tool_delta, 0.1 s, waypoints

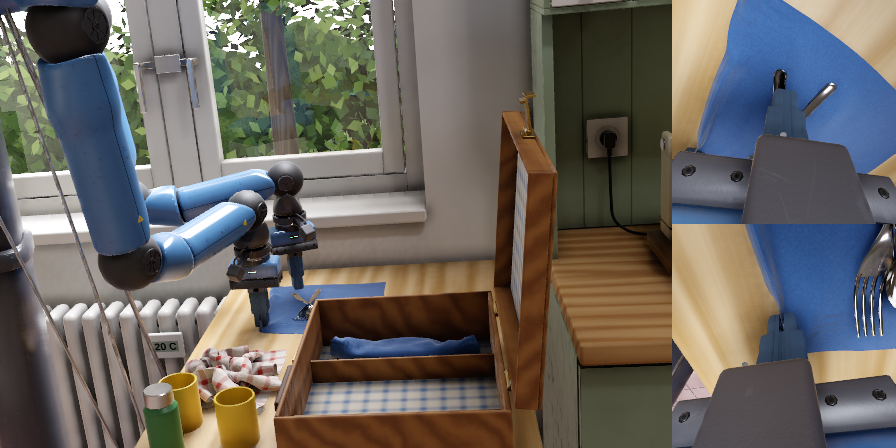R -207 643 1568, 1 100 3, 99 0 -11, 2. L -141 625 1707, 1 100 0, 97 -1 26, 0. Base. Camera 659, -3 28 96, 100 10 0

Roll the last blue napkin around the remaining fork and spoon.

R499500498496512500498 L490501488500500508532 B500500500
